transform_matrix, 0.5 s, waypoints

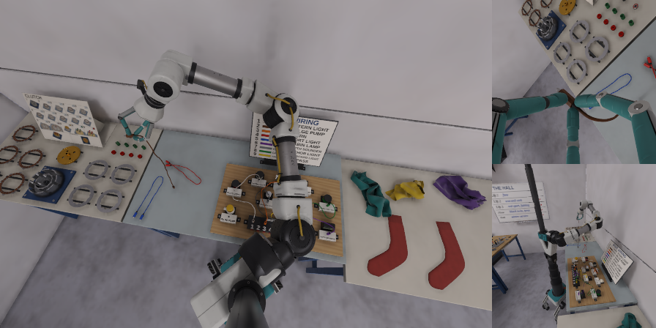R 610 30 519, 35 55 -76, -40 -64 -65, 9, tips 0 -16 200, 7 3 199, -8 3 199. Base. Camera 33 -45 1101, 38 -27 -89, -59 -81 0
matrix: 0.848 -0.399 0.348 0.610 -0.530 -0.644 0.552 0.030 0.004 -0.653 -0.757 0.519; gripper: 0.009; thumb: 0.000 -0.016 0.200; index: 0.007 0.003 0.199; middle: -0.008 0.003 0.199
base: 0.000 0.000 0.000

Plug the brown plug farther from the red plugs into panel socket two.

matrix: 0.927 -0.326 0.183 0.544 -0.374 -0.808 0.455 0.038 0.000 -0.490 -0.872 0.457; gripper: 0.000; index: 0.002 0.002 0.197; middle: -0.002 0.003 0.197
